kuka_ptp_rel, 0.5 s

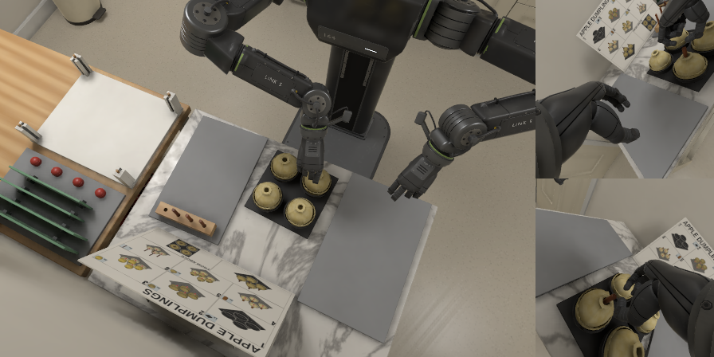R joints 105 18 -111 116 52 -63 93, 466 49 111, 4 3 -100, 94 35 5, 7, tips 14 25 90, 15 53 92, 5 36 62, -8 34 54, -18 33 49. L joints 119 81 -115 134 73 -59 39, 434 255 162, 0 0 -100, -94 34 0, 39, tips 12 -13 105, 20 -65 106, 5 -65 106, -8 -34 56, -18 -33 50. Torso joints 657. Base. Camera 839 145 1017, -31 -20 -93, -44 90 -5

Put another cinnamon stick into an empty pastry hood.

R: PTP_REL {A1 0.80, A2 9.80, A3 -2.44, A4 -11.55, A5 9.13, A6 11.14, A7 -21.83}
R: GRIP(9.9)
R: SET_thumb({thumb_x -0.1, thumb_y -1.3, thumb_z -0.1})
R: SET_index({index_x 0.0, index_y 2.6, index_z -0.9})
L: PTP_REL {A1 -0.06, A2 0.15, A3 -0.06, A4 -0.01, A5 -0.04, A6 0.11, A7 -0.13}
L: GRIP(39.3)
